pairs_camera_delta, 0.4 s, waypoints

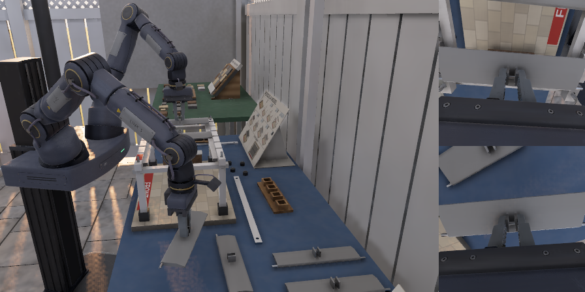R -90 221 919, 3 94 35, -20 35 -92, 17. L -163 -119 1424, 2 93 36, -99 6 -9, 17. Base. Camera 1428, -2 -94 -35

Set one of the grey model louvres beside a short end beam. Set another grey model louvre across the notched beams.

R: position x=-16 y=-120 z=+29 rotation rx=+1.2 ry=+24.7 rz=+9.7 grip=-17 | L: position x=+0 y=+0 z=+0 rotation rx=-0.1 ry=+0.0 rz=-0.1 grip=-17 | base forward=+0 left=+0 turn_left=+0.0
